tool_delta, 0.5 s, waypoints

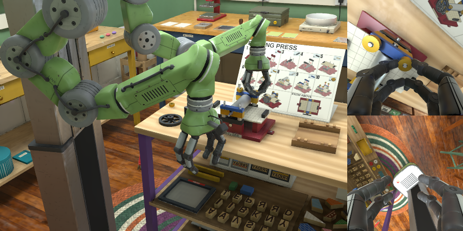R 47 519 809, 0 100 0, -81 0 -59, 48, tips 18 -32 146, 18 32 147, -18 32 146, -18 -32 147. L 304 582 1396, 0 99 -12, 100 0 5, 17, tips 20 16 146, 18 -17 146, -18 -5 141, -18 5 141. Base. Camera 715, -2 43 90, 100 4 0

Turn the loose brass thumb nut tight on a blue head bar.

R500500500500500500501t500499500i500500500m500500500r500500500 L502491499507500557485t498473486i501538478m500524485r500476485 B500500500
